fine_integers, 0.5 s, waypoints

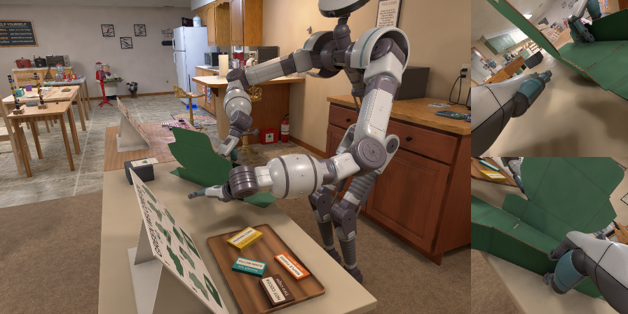R 672 -40 22, 1 1 -100, 93 36 1, 0, tips 21 43 152, 34 59 153, 6 63 153. L 829 251 -15, 9 -18 -98, -42 89 -20, 35, tips 72 -128 92, 37 -177 120, 7 -190 126. Base. Camera 1126 1207 586, -35 -87 -35, -93 38 -2
67189,-4022,2191,17810,25864,130,0,2123,4344,15168,3351,5896,15324,594,6287,15306,82904,25061,-1497,-6742,30041,-3004,3451,7208,-12822,9176,3736,-17673,11965,677,-18952,12614,0,0,0

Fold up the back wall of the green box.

67299,-4283,1191,17809,25878,32,0,2488,7027,14222,2875,4516,14649,659,5452,14906,77919,34011,-1497,-6824,30441,-1147,3356,7147,-12856,9184,3690,-17729,11990,674,-18951,12615,-36,24,1
